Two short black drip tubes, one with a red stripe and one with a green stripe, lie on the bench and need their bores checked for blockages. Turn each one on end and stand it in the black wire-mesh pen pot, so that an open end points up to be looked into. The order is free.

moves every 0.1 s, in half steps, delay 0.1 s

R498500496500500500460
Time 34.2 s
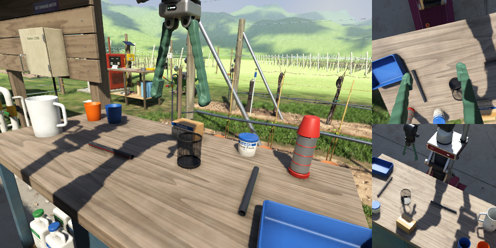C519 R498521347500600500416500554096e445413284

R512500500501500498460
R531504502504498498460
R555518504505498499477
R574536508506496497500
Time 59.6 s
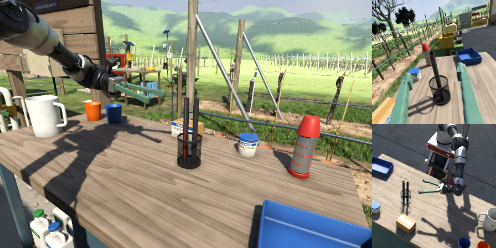C519 R479532410594520471470500405096e405481349

hold
hold
hold
hold
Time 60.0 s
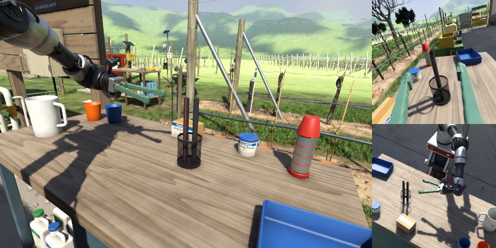C519 R479532410594520471470500405096e405481349

done
